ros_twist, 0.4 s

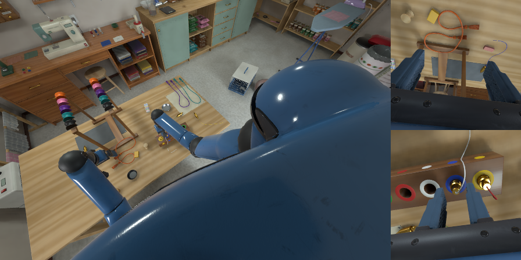R 550 -112 98, 0 0 -100, 7 100 0, 33. L 496 230 284, 35 0 -94, 0 100 0, 94. Camera 82 -38 937, 38 -28 -88, -59 -81 0

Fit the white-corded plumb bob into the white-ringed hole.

right_twist: {linear: {x: -0.001, y: 0.001, z: -0.059}, angular: {x: 0.00, y: 0.00, z: 0.00}}
right_gripper: {position: 0.033}
left_twist: {linear: {x: 0.000, y: 0.000, z: 0.000}, angular: {x: 0.00, y: 0.00, z: 0.00}}
left_gripper: {position: 0.094}
